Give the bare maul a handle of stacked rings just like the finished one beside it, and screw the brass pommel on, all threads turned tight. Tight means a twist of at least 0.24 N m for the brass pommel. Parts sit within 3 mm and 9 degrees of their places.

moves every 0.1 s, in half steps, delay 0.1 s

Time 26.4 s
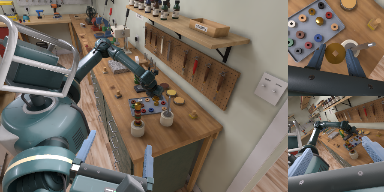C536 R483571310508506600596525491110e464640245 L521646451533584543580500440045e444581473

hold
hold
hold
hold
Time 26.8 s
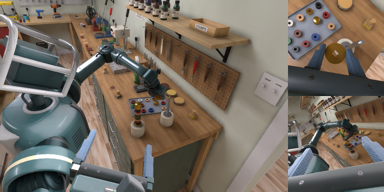C536 R483571310508506600596525491110e464640245 L522644449533584543580500440045e448589474

L483482511500504500500e476476509
L461462523500510500500e447454520
L438446534500516500500e419454536
L426444541500520500500e403476549
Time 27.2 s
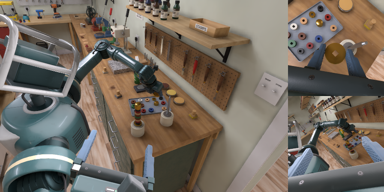C536 R484571310508506600596525491110e464640245 L515637453536584541575500434045e438582478

L416450545500522500500
L410458545499522501500
L407462545499522501500
L406464546501522501500
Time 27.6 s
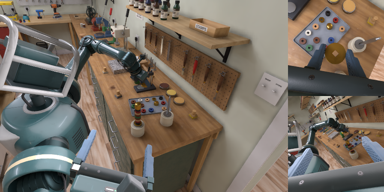C536 R484571310507506600596526491110e464640245 L499628462542584535565499424045e420583487

L406466546501522501500
L406466546501522501500
L406466546500522500500
L407466545500522500500
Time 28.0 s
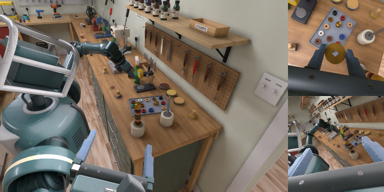C536 R483571310507506600596525491110e464640245 L480621471547584528552500415045e396594495

L420472538501518501500
L441480528501512501500
L467488518501506501500
hold
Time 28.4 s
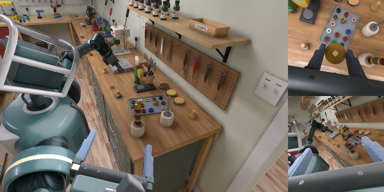C536 R483571310508506600596525491110e464640245 L464616478550583523542500409045e382610496

hold
hold
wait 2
L500500500500502500500
L501500501
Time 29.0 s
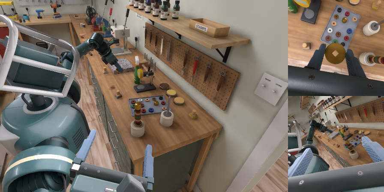C536 R483571310508506600596525491110e464640245 L464616479550584523542500409045e381611496

L500502503
L501504504500502500500
L501504504500504500500
L503504503500504500500
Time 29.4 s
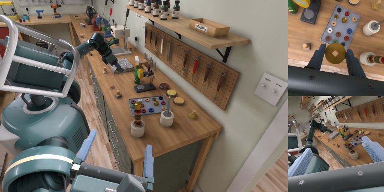C536 R484571310508506600596525491110e464640245 L464616479550584522540500409045e381612496

L503504503500504500500
L504506504500506500500
L506506506500508500500
L506508506500508500500
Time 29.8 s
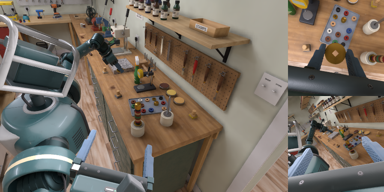C536 R484571310508506600596525491110e464640245 L465617480551584520537500407045e380613495

L507508504500508500500
Re501500501 L508508503500508500500e504514502
L510508502500510500500e506514503
Re499500499 L513510499500512500500e508516503
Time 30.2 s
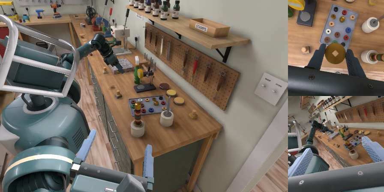C536 R484571310508506600596525491110e464640245 L466619481552584517532500405045e380614495

L517512498500514500500e507510502
L518510496500514500500e508508503
L519510493500516500500e506508503
L520508492499516499500e507500502
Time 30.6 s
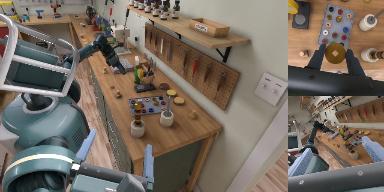C536 R483571310508506600596525491110e464640245 L469622481553584512522500403045e382617496

L520508492500516500500e504492502
Re501500501 L519506491500514500500e500482500
L517504492500512500500e486460497
L510502496e486472497
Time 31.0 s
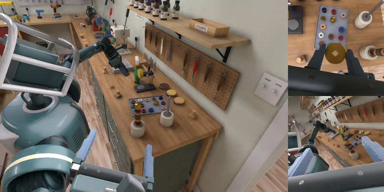C536 R483571310508506600596525491110e464640245 L474623479554584506511500401045e382615496

Re501498499 L504502499500504500500e510512502
L509500495499506499500
L521502488500514500500
L534506478500522500500e569550506
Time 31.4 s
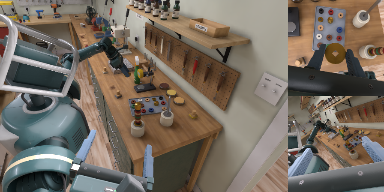C536 R483571310508506600596525491110e464640245 L475624478555584503507499400045e384616496

L539504474500526500500e551524504
L537500473501526499500e541502502
L535496472501524499500e532488502
L532496475500522500500e527484502
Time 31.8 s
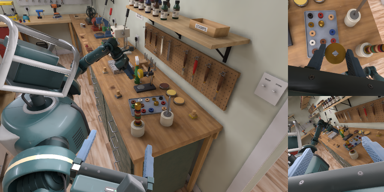C536 R484571310508506600596526491110e464640245 L483625473554584494489500401045e396622497

L530496477500520500500e521478502
L529494478499518499500e523478500
L527492479499518499500e518474502
Re500502500 L524494482500516500500e517474500
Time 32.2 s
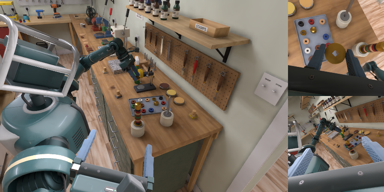C536 R484571310508506600596525491110e464640245 L490624468553584486474500403045e401618497

Re500502500 L523492486500516500500e516474499
L520492489500514500500e511476497
L519490490500512500500e511472497
L517490492500510500500e511474497
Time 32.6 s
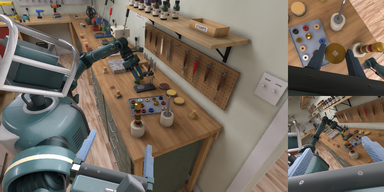C536 R484571310508506600596526491110e464640245 L495623465550584480463500407045e405613497

L514490495499510499500e506474497
L511492497499508499500e503476497
L511490500500506500500e503476497
L510492502500506500500e503480497
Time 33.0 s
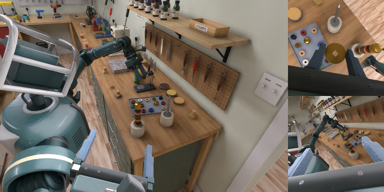C536 R484571310508506600596525491110e464640245 L498621464549584476456500410045e406607497

L508492503e503482497
L506492503500504500500e500482497
L506492503e500482497
L504492504500502500500e503486497
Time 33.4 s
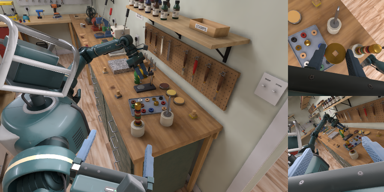C536 R484571310508506600596525491110e464640245 L500619464548584474453500412045e407603496

L503494503e499490499
L501496504e499492499
Le499492499
L501498501500502500500
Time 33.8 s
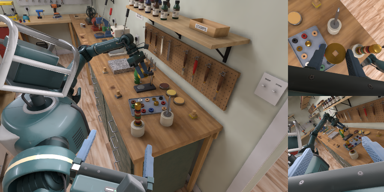C536 R484571310508506600596525491110e464640245 L501618465548584474452500412045e407601496

hold
hold
hold
L521514491500502500500
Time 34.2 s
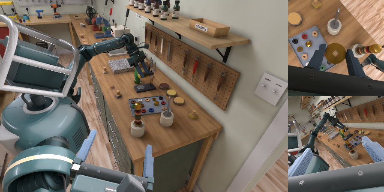C536 R484571310508506600596525491110e464640245 L501618465548584473451500413045e407600496

L547528480500504500500
L574542470500506500500
L586548465501508499500
L591552462501510499500
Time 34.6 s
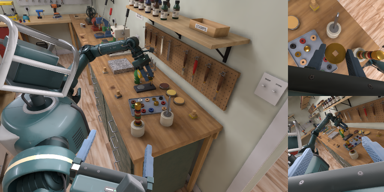C536 R484571310508506600596525491110e464640245 L510623461547584472449499414045e415600494

L590552464501508499500
L578544469500506500500
L558532477499506499500
L531516487
